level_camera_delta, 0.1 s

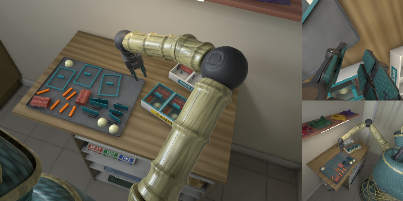R -14 848 762, 26 96 10, 89 -28 35, 33. Base. Camera 954, 4 82 58, 100 -5 0

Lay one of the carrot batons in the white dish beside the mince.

R449500477498515504500 B500500500
